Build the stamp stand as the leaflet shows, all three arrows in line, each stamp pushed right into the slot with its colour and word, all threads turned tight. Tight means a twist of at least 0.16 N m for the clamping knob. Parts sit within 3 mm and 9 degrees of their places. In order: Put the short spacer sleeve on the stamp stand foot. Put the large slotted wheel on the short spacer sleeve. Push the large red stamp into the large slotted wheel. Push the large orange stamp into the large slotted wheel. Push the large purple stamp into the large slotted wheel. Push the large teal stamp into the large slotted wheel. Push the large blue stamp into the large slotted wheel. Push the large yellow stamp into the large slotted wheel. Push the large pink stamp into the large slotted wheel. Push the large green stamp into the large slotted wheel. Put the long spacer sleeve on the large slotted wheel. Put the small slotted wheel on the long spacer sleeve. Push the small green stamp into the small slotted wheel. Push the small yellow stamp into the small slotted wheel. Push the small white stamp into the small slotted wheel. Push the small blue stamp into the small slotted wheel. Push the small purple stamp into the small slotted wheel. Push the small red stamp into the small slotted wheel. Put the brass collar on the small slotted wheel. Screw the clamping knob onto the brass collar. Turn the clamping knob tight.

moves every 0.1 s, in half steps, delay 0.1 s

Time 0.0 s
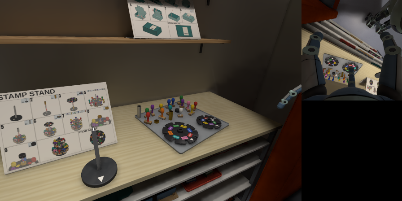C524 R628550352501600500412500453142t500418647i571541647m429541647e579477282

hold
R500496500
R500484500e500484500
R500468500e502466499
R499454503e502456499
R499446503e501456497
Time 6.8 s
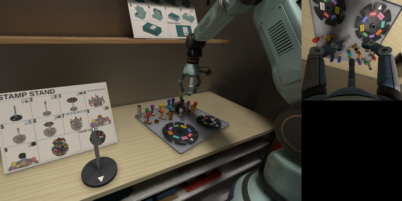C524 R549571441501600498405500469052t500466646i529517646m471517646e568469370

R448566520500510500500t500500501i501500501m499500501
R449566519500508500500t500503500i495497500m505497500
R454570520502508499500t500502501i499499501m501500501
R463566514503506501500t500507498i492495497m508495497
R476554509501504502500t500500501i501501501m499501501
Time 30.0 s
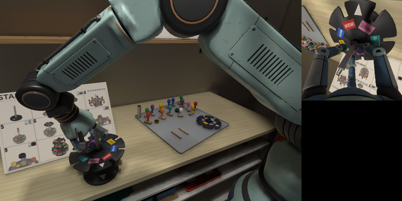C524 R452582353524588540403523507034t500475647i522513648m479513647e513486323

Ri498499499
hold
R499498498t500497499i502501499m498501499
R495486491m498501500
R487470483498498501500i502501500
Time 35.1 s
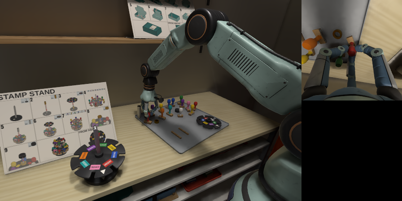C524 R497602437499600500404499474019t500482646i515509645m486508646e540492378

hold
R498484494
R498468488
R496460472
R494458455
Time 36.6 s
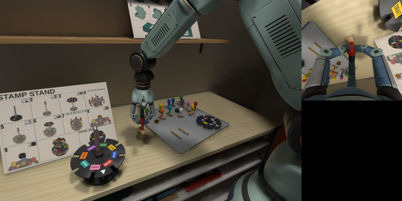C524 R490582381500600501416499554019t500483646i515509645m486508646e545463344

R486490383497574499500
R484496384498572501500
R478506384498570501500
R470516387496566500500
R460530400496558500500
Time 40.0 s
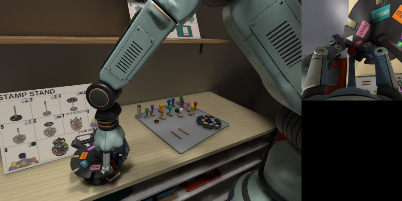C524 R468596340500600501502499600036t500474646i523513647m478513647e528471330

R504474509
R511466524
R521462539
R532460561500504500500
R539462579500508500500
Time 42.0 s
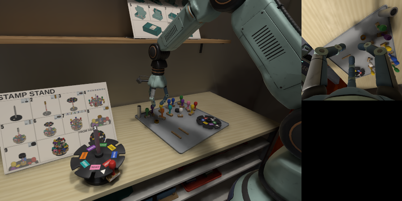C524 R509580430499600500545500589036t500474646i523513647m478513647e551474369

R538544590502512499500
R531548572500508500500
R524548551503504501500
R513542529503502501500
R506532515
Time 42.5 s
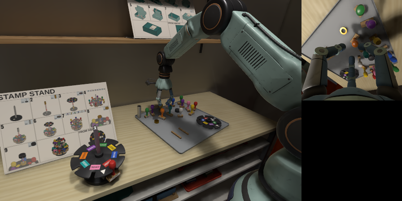C524 R518592450499600501553500585036t500474646i523513647m478513647e552487382

R502518506
hold
hold
hold
R499516498501502497500i499500500
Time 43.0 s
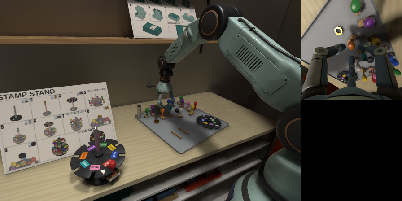C524 R519595451499600501553500585036t500474646i523513647m478513647e552489382

R497530499
R497534499499502498500t500503499i494497498m505497498
R500530500t500502501i498499500m502499500
R500518500t500503499i495497498m505497498
Rt500499501i501500501m499501501
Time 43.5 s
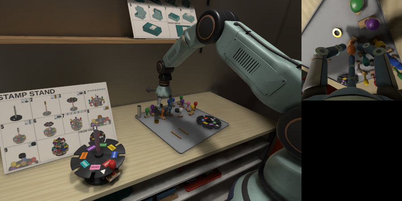C524 R518602451501600501554499584030t500476646i520511646m480512646e550493384

Rt500500501i501501501m499501501
Rt500503501i497499501m502499501
Rt500505500i496498500
Rt500506500i495497500m504497500
Rt500505500i496498500m504497500
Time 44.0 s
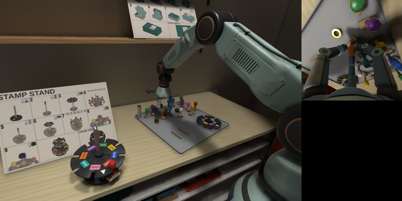C524 R518602451501600501554499584023t500481647i516510647m483510646e550492384

Rt500502499i498498499m502499499
Rt500506497i492495495m507496496
Rt500510495i486492492m513493493
Rt500511494i485491491m514492492
hold
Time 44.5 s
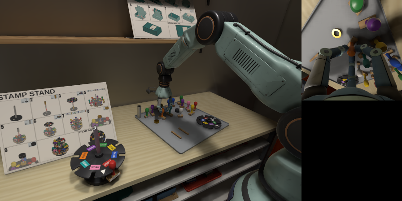C524 R518602451501600501554499584019t500483646i514509646m485509646e550492384

Ri486492492
hold
Rm513493493
hold
R499500498
R492492490
R480482482
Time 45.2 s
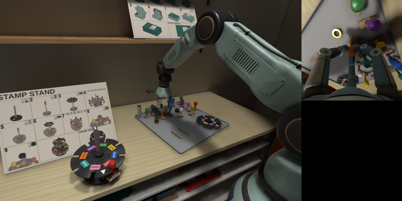C524 R518602450501600501554499584019t500483646i514508646m485509646e550492384

R466474466
R450470453500504500500
R436466439500510500500
R426462429500514500500
R420462425500518500500
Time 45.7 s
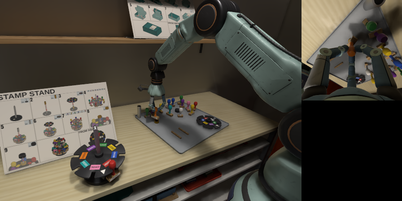C524 R503593436501600502559498581019t500483646i514508646m485509646e544484374

R420464423500522500500
R420466423498524501500
R420466423498524501500
R416466425498526501500
R416468425498528501500
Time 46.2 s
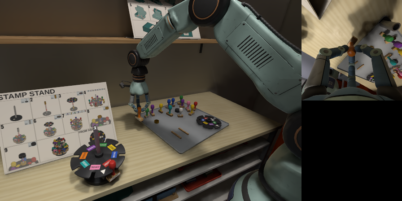C524 R480583414501600502576498565019t500483646i514508646m485509646e536479362

R417470427500528500500
R417470429501530502500
R415472427499530503500
R414474430498528501500
R409480430500528500500
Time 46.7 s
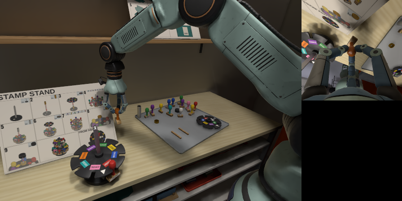C524 R457575394501600502591499542019t500483646i514508646m485509646e526482352

R409486430501526502500
R410494427499526503500
R413504424498524501500
R420516419500520500500
R426524417501518502500
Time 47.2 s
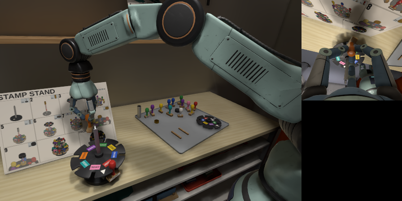C524 R433575374501600502598499519019t500483646i514508646m485509646e512495343

R441528424499516503500
R456534433498512501500
R470544439
R484554442
R503554458
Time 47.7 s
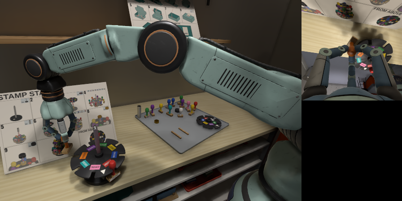C524 R422586355501600501599499511019t500483646i514508646m485509646e504505335

R517548477
R520536490
R518526497
R511514500
hold
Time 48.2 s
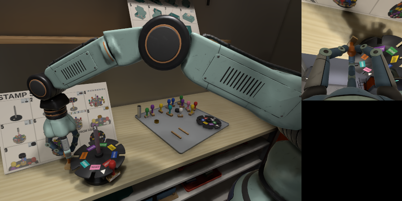C524 R426595351500600501599500511019t500483646i514508646m485509646e505502334

hold
R507498502
R516500503
R525500503
R527500503500498500500
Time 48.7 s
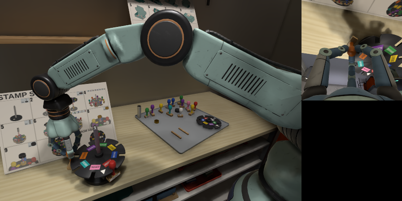C524 R429595352500600501599500511019t500483646i514508646m485509646e507499334

R524502502
R518504502t500508497i490494495m510495495
R509504501t500503499i496498498m504498498
Rt500499500i501501500m499500500
R500500500t500497500i503502500m497502500
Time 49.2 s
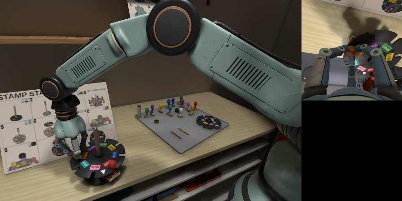C524 R433596352500600501599500512021t500481646i515509646m484509646e509495335

Rt500495500i504502500m496502500
Rt500494500i507504500m494503500
Ri505503500m496502500
hold
Rm499501501
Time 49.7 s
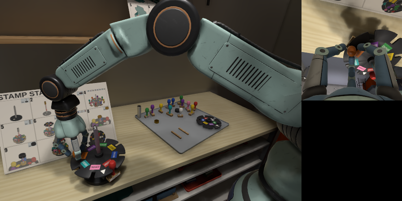C524 R433596352500600501599500512036t500475646i522513646m477513647e509495335

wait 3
R502486506
R503472514
R503462531
R508458548
R513462557
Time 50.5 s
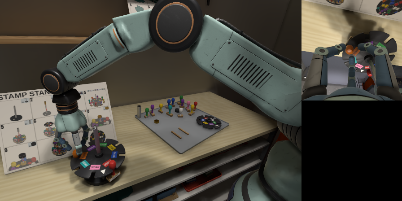C524 R433589357500600501599500512036t500475646i522513646m477513647e511492337

R518472559499498498500
R528482564500492500500
R541494568500484500500
R563516564500476500500
R580538559500470500500
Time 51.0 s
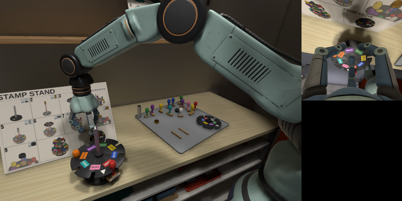C524 R442584375500600501598500520036t500475646i522513646m477513647e518488345

R590548556501464497500
R591550555501460497500
R587544561500456500500
R582534570500454500500
R576524582499452498500
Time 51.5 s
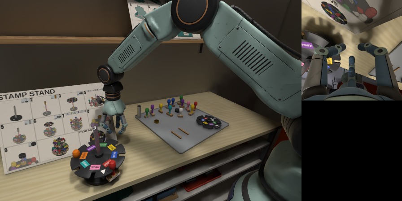C524 R466597391500600501584499555036t500475646i522513646m477513647e527483355

R569514592499452498500
R562506596500452500500
R558500598502450499500
R555494601502450499500
R550490603499452498500
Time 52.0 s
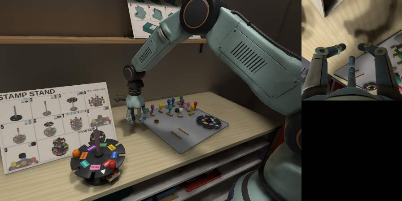C524 R484599417501600501550499587036t500475646i522513646m477513647e535487368

R548488604499454498500
R546488605502456499500
R545488607502460499500
R541488604500464500500
R537490591500472500500
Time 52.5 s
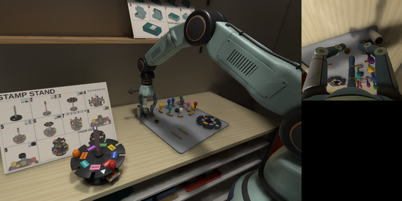C524 R497596446502600500511499599036t500475646i522513646m477513647e541498382

R530492579502480499500
R520498554502486499500
R513504536500492500500
R506502517500496500500
hold
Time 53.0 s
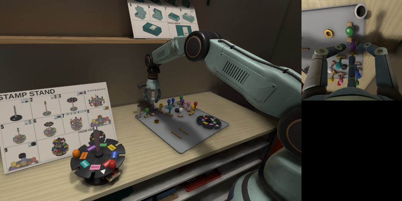C524 R503595462502600500496500600036t500475646i522513646m477513647e543508389

R500500500
hold
hold
hold
R498514501501500502500m501499499
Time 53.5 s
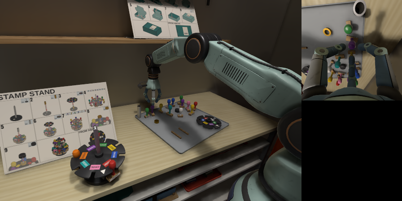C524 R503595462502600500496500600036t500475646i522513646m477513647e543508389

R498530501503500503500i501500500
R500536500t500503499i496498499m505497498
R500530500501500502500t500502500i498499500m501499500
R500518500t500503499i496497499m504498499
R500506500t500498501i501500501m498501501
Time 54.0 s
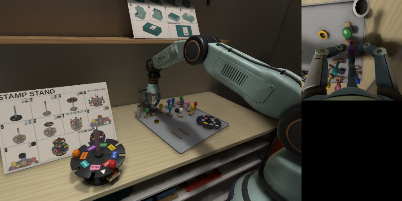C524 R503602462500600502496498600030t500477646i520512646m481511646e543510390

Rt500503499i496497498m504498498
Rt500503501i498499501m502499501
Ri497499501
Rt500503501m501499502
Rt500504500i496498500m503498500
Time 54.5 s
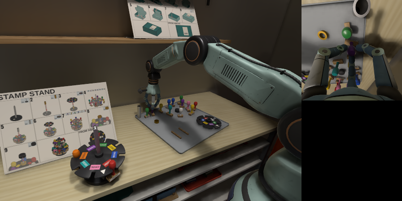C524 R503602462500600502496498600024t500480647i517510647m483510647e543510390

Rt500501500i499499500m501500500
Rt500505498i494496497m506496497
Rt500509496i488493494m512493494
Rt500512495i485492492m515491492
hold
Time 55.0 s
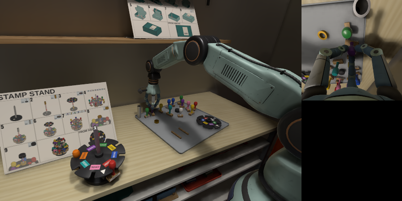C524 R503602462500600502496498600019t500483646i515509646m485509646e543510390

hold
R502486499500502500500t500510495
R500468496503504501500
R504450488510508505500
R506438476517510511500
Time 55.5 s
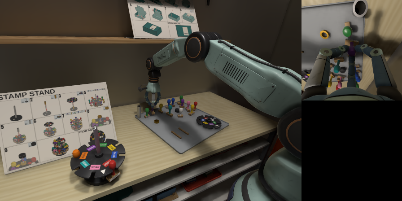C524 R503596461499600505499495600019t500483646i515509646m485509646e544503387

R507436461520512514500
R504440447520514514500
R494444432510518509500
R482448419498522505500
R463458413489524500500
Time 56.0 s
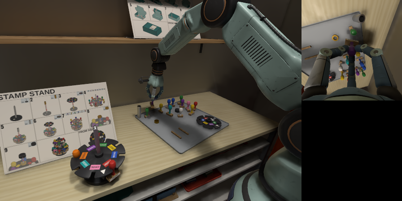C524 R502580446490598519516483597019t500483646i515509646m485509646e550477370

R445466410484528497500
R431476413483530494500
R422480418483530494500
R417488422483532494500
R414494426485532495500
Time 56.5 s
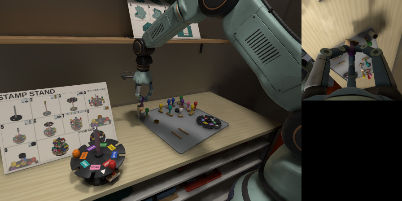C524 R483573422498600506543495590019t500483646i515509646m485509646e541476362

R413500428490532497500
R410502427494532500500
R410508427498532501500
R413514428498530501500
R413520428498530501500
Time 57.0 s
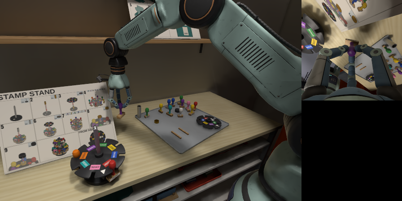C524 R459574401501600502568499573019t500483646i515509646m485509646e527483355

R416526429501528502500
R417534427501526502500
R422540425501522502500
R433546429500518500500
R446550435498516501500
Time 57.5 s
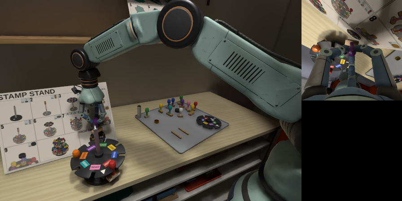C524 R437584381501600502583498556019t500483646i515509646m485509646e513496348

R463546448499510503500
R481540460
R496532474
R504522483
R503512492500502500500
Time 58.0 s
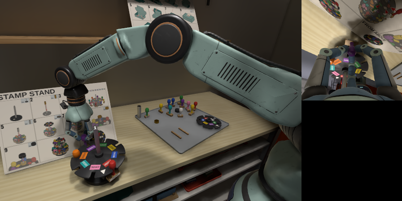C524 R432594371500600502585499552019t500483646i515509646m485509646e509500344

hold
R500500500
hold
hold
R505500496
R511500489498504501500
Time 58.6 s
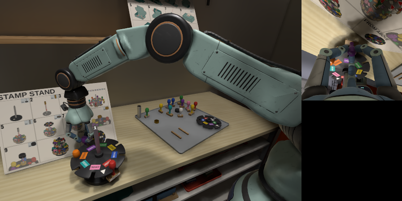C524 R433595371500600502586499551019t500483646i515509646m485509646e509500343

R518500485
R521500481500500500500
R517502483
R513504489t500508497i490494495m510494495
R507502495t500503499i496498499m504498499
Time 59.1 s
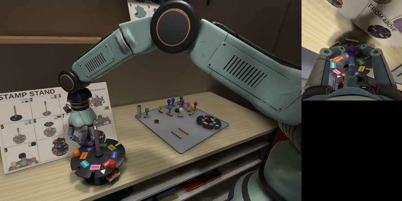C524 R437595366500600501586500550019t500483646i515509646m485509646e512494342

Rt500499500i501501500m499501500
Rt500497500i503502500m497502500
Rt500495499i504502499m496502499
Rt500493500i506503500m494503500
Rm496503500
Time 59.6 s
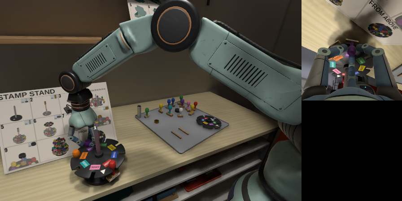C524 R438595366500600501586500550029t500477646i519511646m480511646e512494342

hold
hold
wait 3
R503486501
R507472506
R520460520
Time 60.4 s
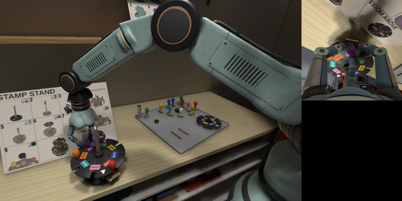C524 R438593367500600501586500550036t500474647i522513646m478513646e513492342

R536456538
R555460556500502500500
R573470573
R580480581500504500500
R580490583499506498500
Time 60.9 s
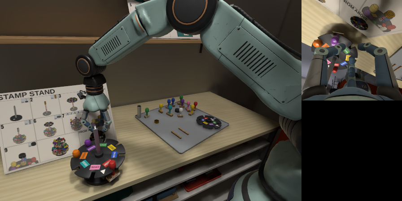C524 R452584381499600501587500549036t500474647i522513646m478513646e524481348

R581500585501506497500
R580508583
R580512583500504500500
R578510582500506500500
R581512585501506497500
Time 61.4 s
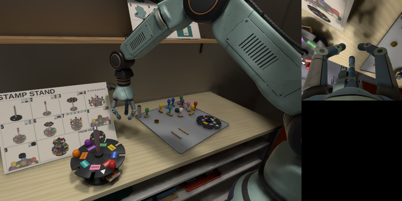C524 R474585404499600501589500545036t500474647i522513646m478513646e535478358

R582512582501506497500
R582512582502506499500
R580510581502506499500
R580512583500506500500
R580512583500506500500
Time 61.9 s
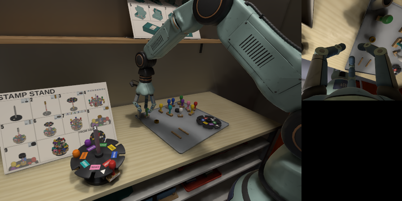C524 R497588427500600501592499540036t500474647i522513646m478513646e544480370

R581512585501506497500
R580512581501506497500
R580514581502506499500
R579514579
R569516570502502499500
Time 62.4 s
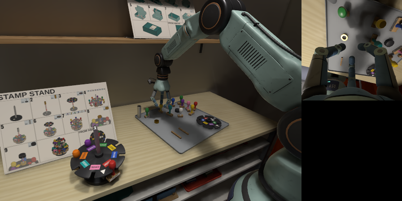C524 R519591450501600501594499535036t500474647i522513646m478513646e553487382

R557516560502502499500
R542514542500502500500
R527512526500502500500
R511508513
hold
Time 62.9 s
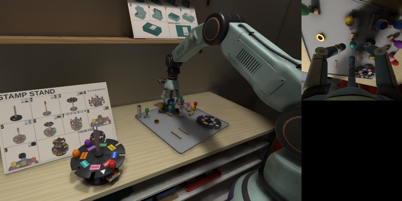C524 R532595462501600501594499533036t500474647i522513646m478513646e558493388

R500500500
hold
hold
R500514500m500499500
R499528498m499500500
R499534498499500498500t500504499i495497499m504497499
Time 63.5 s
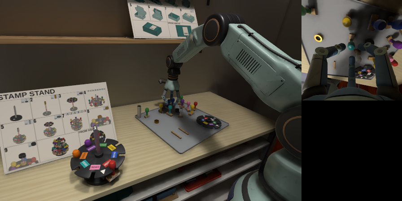C524 R532597462501600501594499533036t500474647i522513646m478513646e557495389

R500530500t500502500i498499500m502499500
R500516500t500504498i495497498m505497498
R500506500t500499500i501500500m499501500
Rt500499501i501501501m499501501
Rt500503501i498499501m501499501
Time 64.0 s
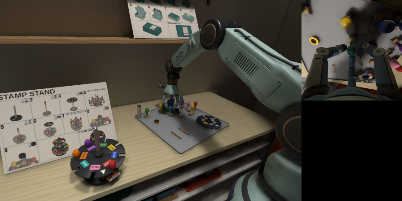C524 R532602462502600501594498533030t500476646i520511646m480512646e557497390

hold
Rt500505500i496498500m503498500
Rt500504500i496498500m504498500
Rt500504500i496498500
Rt500499500i500499500m504498500
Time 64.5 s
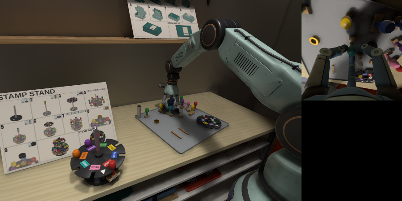C524 R532602462502600501594498533021t500482647i516509647m483510647e557497390

Rt500504498i495497497m505497498
Rt500509496i489494494m510494495
Rt500511495i486493493m511493493
Rt500508497i490495495m509495495
hold
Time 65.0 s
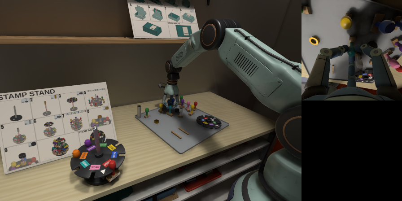C524 R532602462502600501594498533019t500483646i515509646m484509646e557497390

hold
R493490488
R486478473
R476470458
R466468444500498500500
